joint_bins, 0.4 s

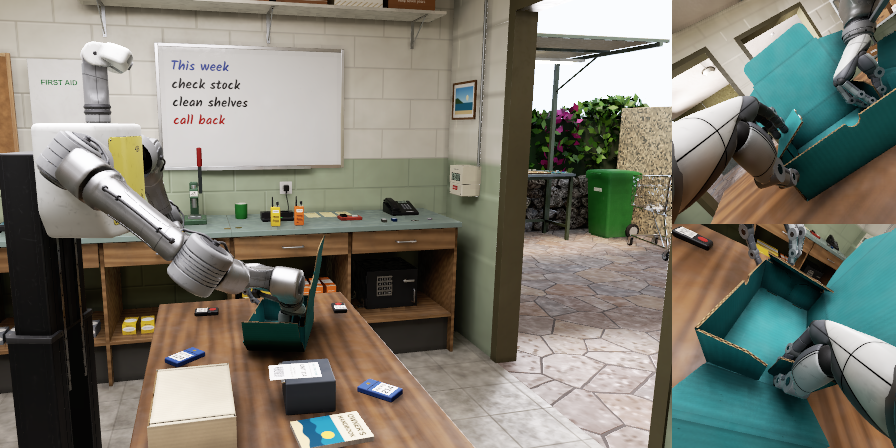R joints 53 29 -84 94 64 -39 0, 521 43 17, -12 -2 -99, 20 98 -5, 0, tips 17 39 134, 25 52 134, 6 53 133, -11 53 130. L joints -11 54 -49 115 -64 -41 106, 436 254 86, 57 -7 -82, -81 11 -57, 60, tips 12 -13 134, 25 -90 135, 7 -88 135, -11 -88 132. Torso joints 866. Base. Camera 689 -1428 619, -2 98 -17, 100 2 0

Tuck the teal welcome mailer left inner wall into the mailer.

128 128 128 128 128 128 128 0 128 128 128 128 128 128 128 128 128 128 128 128 154 156 111 128 152 171 123 137 128 127 128 129 129 129 128 128 128 128 128 128 128 128 128 128
